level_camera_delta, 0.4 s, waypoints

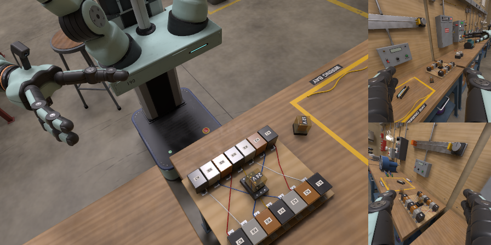R -213 307 289, 95 11 -30, -27 -24 -93, 152, tips 0 -92 177, 15 90 178, -15 90 178. L 317 309 707, -21 15 -97, -97 9 22, 152, tips 0 92 177, 15 -91 178, -15 -91 178. Camera 1513, -11 81 58, 99 13 0

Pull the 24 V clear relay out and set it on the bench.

R506503497501502503495t500507500i500493500m500493500
